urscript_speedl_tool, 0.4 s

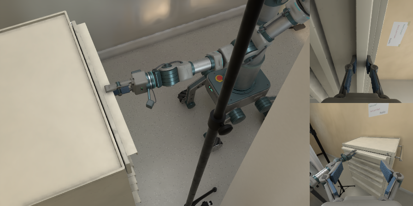R -17 832 1007, -52 7 -85, -85 6 52, 96. L -166 1002 599, -95 -2 -31, 2 -100 1, 23. Camera 1080, -1 88 48, 100 1 0

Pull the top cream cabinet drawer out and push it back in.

speedl(in_tool([0.001, 0.000, -0.001, 0.00, 0.00, 0.00]), a=5) # right
rq_move(0) # right
speedl(in_tool([0.005, 0.000, 0.057, 0.00, 0.00, 0.00]), a=5) # left
rq_move(255) # left
